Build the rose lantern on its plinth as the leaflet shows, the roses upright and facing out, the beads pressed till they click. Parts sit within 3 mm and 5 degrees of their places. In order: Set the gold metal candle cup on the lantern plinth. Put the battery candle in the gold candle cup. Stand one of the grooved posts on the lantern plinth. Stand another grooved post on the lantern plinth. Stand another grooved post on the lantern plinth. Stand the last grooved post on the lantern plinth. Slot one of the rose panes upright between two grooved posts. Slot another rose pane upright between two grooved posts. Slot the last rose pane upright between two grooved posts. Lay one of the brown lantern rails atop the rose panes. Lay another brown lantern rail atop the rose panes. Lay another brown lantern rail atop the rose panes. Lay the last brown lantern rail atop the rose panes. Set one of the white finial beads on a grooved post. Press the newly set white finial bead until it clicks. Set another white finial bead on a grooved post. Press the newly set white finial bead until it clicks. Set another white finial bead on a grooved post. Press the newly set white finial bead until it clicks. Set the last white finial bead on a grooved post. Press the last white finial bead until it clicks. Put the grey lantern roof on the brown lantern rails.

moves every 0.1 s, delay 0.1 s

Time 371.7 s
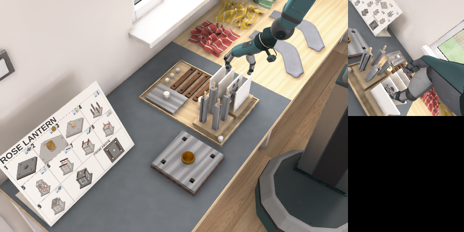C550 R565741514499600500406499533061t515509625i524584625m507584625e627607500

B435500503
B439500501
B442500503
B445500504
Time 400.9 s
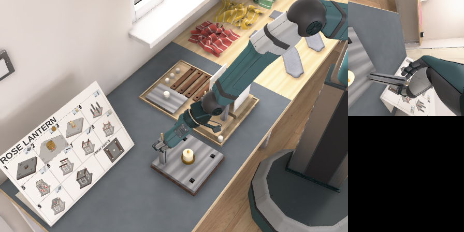C550 R491753437450578538440500420032t515523624i524570626m507570625e587642455

R508459507506497494500
R513466512509495490500
R516480515511493488500
R517493516512492487500
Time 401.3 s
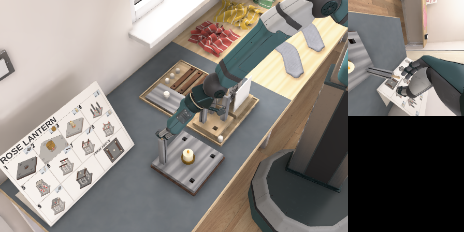C550 R496740441456579544447516417032t515523624i524570626m506570625e593630457

R517499516511492486500
R517500516511492486500
R517500517510491485500
R517500517509491485500
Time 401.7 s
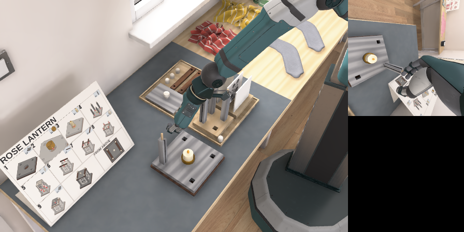C550 R503739448465579551463538416032t515523624i524570626m506570625e594627459

R517500517509490485500
R518500517508490485500
R518500517507490485500
R518500517506490485500
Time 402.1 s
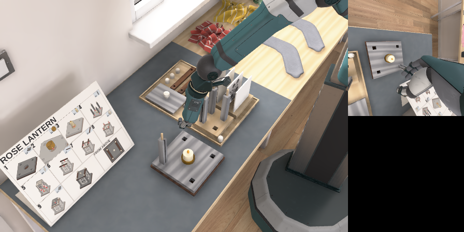C550 R511739455474579556485554417032t515523624i524570626m506570625e594627461

R518500517505490484500
R518500517505490484500
R517500517504489484500
R518501517503489484500
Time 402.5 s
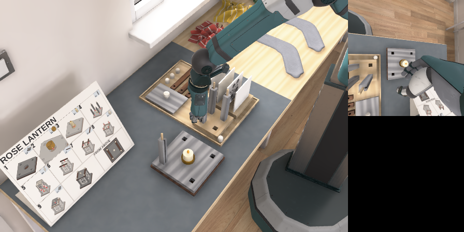C550 R519739462483579558511560421032t515523624i524570626m506570625e592628464

R518500517502490484500
R518500517501490484500
R518500517500490483500
R518500517499490483500
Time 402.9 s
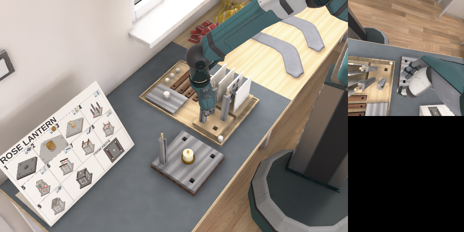C550 R527739469492581558536556426032t515523624i524570626m506570625e590632466

R518500517498490483500
R518500517497491484500
R519500516496492484500
R519500516496492483500
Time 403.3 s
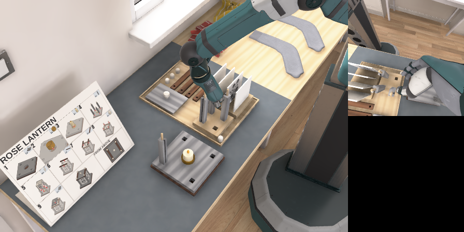C550 R535739477504584554558542431032t515523624i524570626m506570625e588636470

R518500516495492483500
R518501517493492483500
R518501517493493484500
R517502516492494484500
